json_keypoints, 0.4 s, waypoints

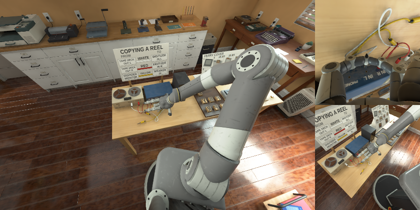R 513 242 41, 17 45 -87, -39 85 36, 6, tips 0 -18 158, 30 126 156, 0 11 160, -30 126 155. Camera 11 169 811, 56 10 -82, 17 -98 0
{"arm": {"points": [493.0, 187.2, 146.1, 518.6, 230.5, 36.4, 508.3, 252.6, 45.8], "thumb": [0.0, -18.4, 157.5], "index": [30.3, 126.0, 155.8], "middle": [0.0, 10.9, 160.0], "ring": [-30.3, 126.3, 155.3]}}

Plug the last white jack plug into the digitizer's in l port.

{"arm": {"points": [500.7, 194.9, 143.6, 525.3, 242.0, 35.5, 517.5, 258.8, 42.9], "thumb": [0.0, -1.1, 146.7], "index": [30.3, 125.8, 156.0], "middle": [0.0, -16.0, 140.7], "ring": [-30.3, 126.5, 154.9]}}
